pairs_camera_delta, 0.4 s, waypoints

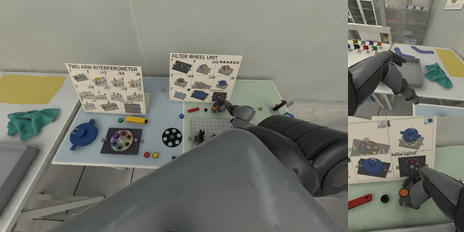R 278 -51 788, -59 25 77, 40 -74 54, 19, tips 17 22 123, 26 71 125, 6 44 75, -13 40 67. L -657 159 312, -20 -15 97, 95 -28 16, 96, tips 17 13 122, 29 -106 123, 6 -107 125, -18 -107 121. Base. Head -28 60. Camera 673, 0 -49 -87

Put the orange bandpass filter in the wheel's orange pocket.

R: position x=+0 y=+0 z=+0 grip=-9 thumb thumb_x=+0 thumb_y=+6 thumb_z=+0 index index_x=+0 index_y=-5 index_z=+0 middle middle_x=+0 middle_y=+0 middle_z=-1 ring ring_x=+0 ring_y=+0 ring_z=+0 | L: position x=+0 y=+0 z=+0
